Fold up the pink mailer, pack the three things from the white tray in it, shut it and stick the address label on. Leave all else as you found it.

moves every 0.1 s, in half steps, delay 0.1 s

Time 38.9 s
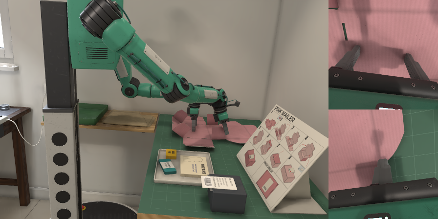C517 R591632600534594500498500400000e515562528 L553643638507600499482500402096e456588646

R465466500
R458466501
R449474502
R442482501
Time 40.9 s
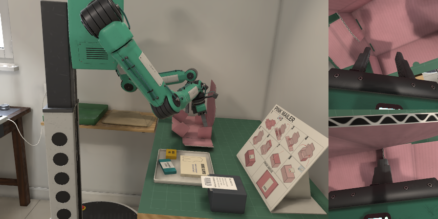C517 R563625601534594500498500400000e506574516 L544618646505600501431504428049e451581667

L467492527503564497494
L468492528503564497500e468472552
L471494528504564496500
L476506529504564496500
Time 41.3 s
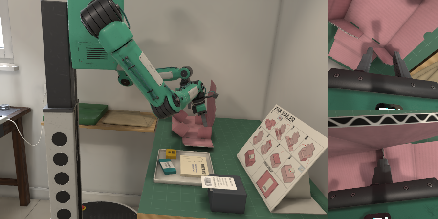C517 R563625601534594500498500400000e506574516 L537617653508600500405507468043e444574680

L481516532504558496500
L488512522503536497500
hold
hold
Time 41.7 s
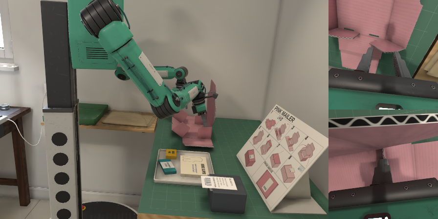C517 R563625601534594499498500400000e506574516 L534619658510599500401510502043e440570686

L500498497500500500500
hold
L500502500
L501514499
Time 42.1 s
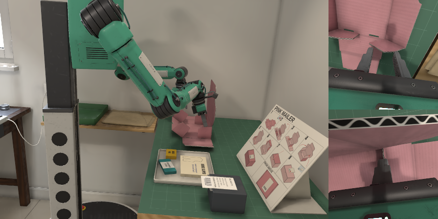C517 R563625601534594500498500400000e506574516 L534619658510599500401510502043e440570686

L504526498500502500500
L510518498
L521502498501502499505
L538502497
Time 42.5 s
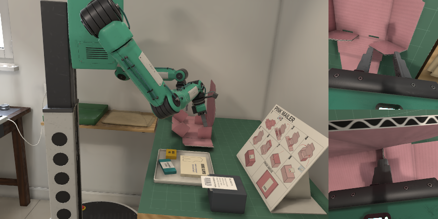C517 R563625600534594500498500400000e506574516 L536622658510600500401510503043e442570685

R501506496 L552502497500500500512
L561508496499500504500
L564514496500500508514
L556520495500498511500
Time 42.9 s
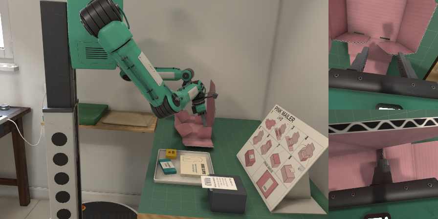C517 R563625600534594500498500400000e506574516 L547622658507600499400507504071e455570681

L545524496500498511496
L523522496
L507518498501500499482
L497520497
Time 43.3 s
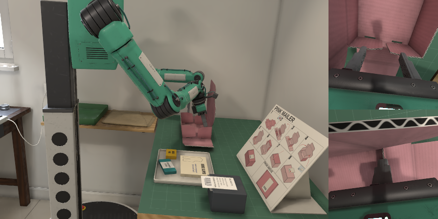C517 R563625601534594500498500400000e506574516 L555625658500600500400500503060e463570676

R501502496 L497518497500500497491
R501480496 L494518497
R500456489499500501500
R487456452500500511500
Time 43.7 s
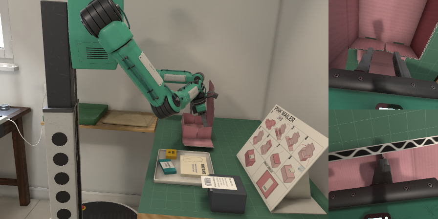C517 R563622600534594499498500400000e507574515 L555626658502600500400502503043e463570676

R473476409501502523500
R465488385501502528500e493516408
R466494384500502530500
R475512389500502527500
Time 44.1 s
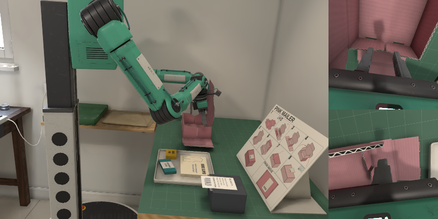C517 R558617581519598500497500400000e505577497 L555626658502600500400502503043e463570676

R482536393499500524500
R491556398501500520500
R496568414501500517500
R497588451
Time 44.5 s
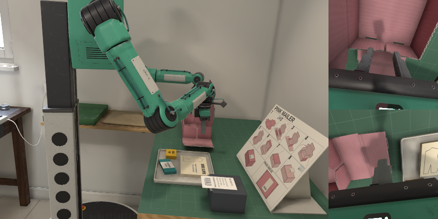C517 R555625560503600500497500400000e500579482 L555626658502600500400502503043e463570676

R498600487
R497568506
hold
R499500501
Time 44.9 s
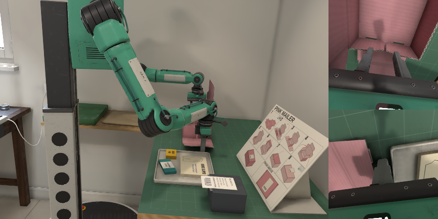C517 R555641556500600500497500400000e497581483 L555626658502600500400502503043e463570676

hold
R499498501
R499498513
R500494527501500501500e513496518
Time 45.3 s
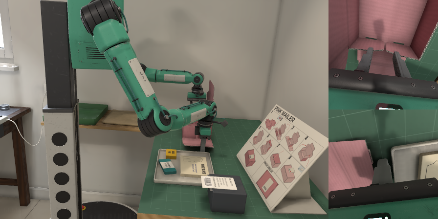C517 R554641557500600500497500400000e497581484 L555626658502600500400502503043e463570676

R500464538510500501500
R503432547520500499500
R502420565528500499500
R501426575531500499510 L493514499500500503500
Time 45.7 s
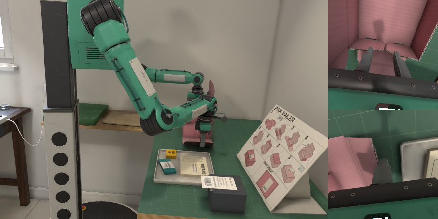C517 R555632565500600509497509400000e499581486 L555626657502600500400502503043e463571676

R503440579537500499507
R501458575537500499507
R501470566534502499500
R499478559531500499529
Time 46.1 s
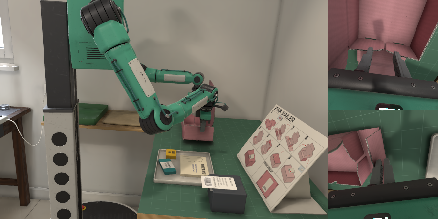C517 R555621581501594534497534406016e497582491 L555626658501600500400501503043e463571676

R499492554524500498500 L494514500
R500502555517500499526
R501510558506500500500
R501514561494500500500
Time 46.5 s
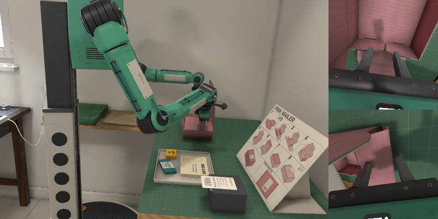C517 R555619592501588548497548412063e495583497 L555626658501600500400501503043e463571676

R501520561480500501500
R500524555470500500492
R500520535470500494500
R500516511474502490497
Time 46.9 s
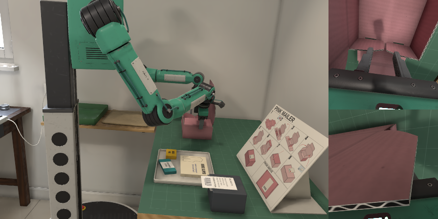C517 R556624605502594534497534406056e501579512 L555626658502600500400502503043e463571676

R500514497474504487500
R500514497474504487497
R498516496477502487500e511486521 L493512499
R498520496480502487496e508490518 L493510499
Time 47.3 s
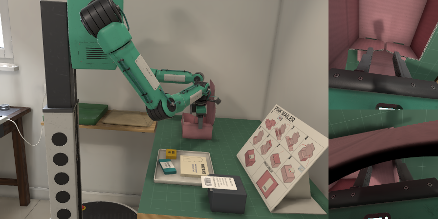C517 R556627605511598515497515401050e503576517 L555626658502600500400502503043e463570676

R500520494481502485500 L493508499
R498520496483500486495 L493504499
R498528493487500485500
R497538492494500483490 L494502497
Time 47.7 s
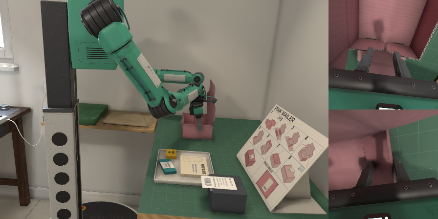C517 R556631604521598501497502400042e502576520 L555626658501600500400501503044e463570676

R497546489497500486492 L494500497
R498544487500500489494 L496498499
R498528482
R498512476
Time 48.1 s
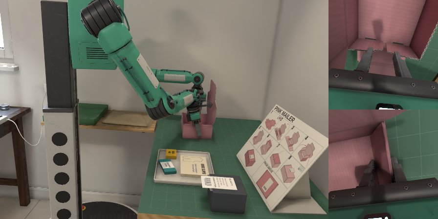C517 R556639603531595499497500400028e499578518 L555626658501600500400501503044e463570677

R498504482
hold
hold
R500500497500500500490
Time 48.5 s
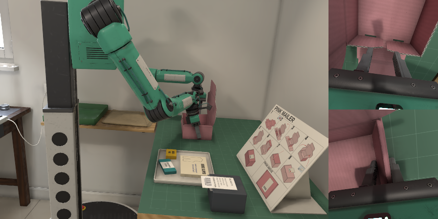C517 R556640600531595500497500400026e499579516 L555626658501600500400501503044e463570677

R500500497500500500490
R500500497500500500490
R499500499500500500490
R499498499500500500491
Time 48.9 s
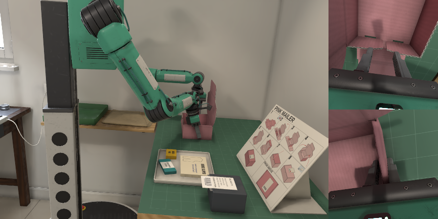C517 R556640600531595499497500400013e499579516 L555626658501600500400501503044e463570677

R499498499500500500494
R500498500500500500494
R500498500500500500495
hold
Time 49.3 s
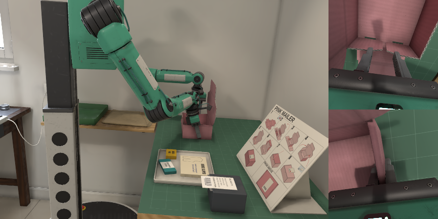C517 R556640600531595500498500400009e499579516 L555626658501600500400501503044e463570677

hold
hold
hold
R499496499499502499504
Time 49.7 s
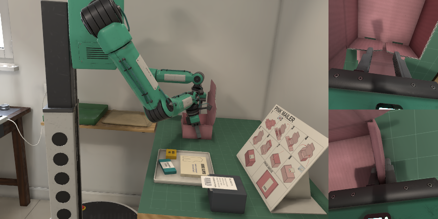C517 R556640600531595499498500400008e499579516 L555626658500600500400500503044e463570677

R499498499500500492500
R499502499501500482509
R500512497499500475500
R499520499498500479500
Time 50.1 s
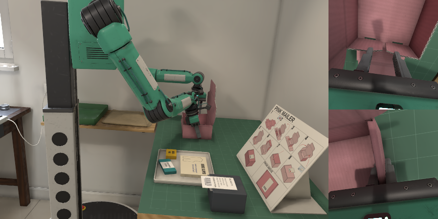C517 R556640600539592499497500400010e498580515 L555626658501600500400501503044e463570677

R497522497500500486500
hold
R496522496
hold
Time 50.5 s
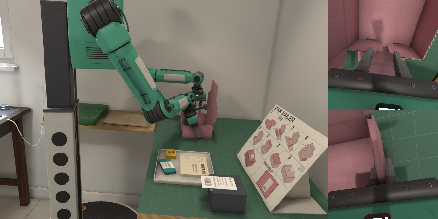C517 R556640601543590499497501400009e497580515 L555625658501600500400501503044e463570677

hold
R496528496 L499500499
R496532496e497502500
R496532496
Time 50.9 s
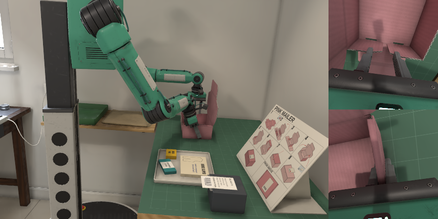C517 R556641601543590499497501400010e498580515 L555625657501600500400501503044e463570677

L500500500
hold
hold
hold
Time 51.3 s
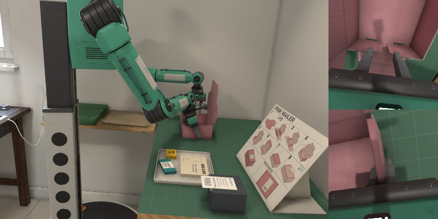C517 R556641601542591499497501400010e498580516 L555625657501600500400501503044e463570676

R496520496499500501510 L500498500
R496508496499500510509
R500496494500500511500
R503486494499502513503 L497496500
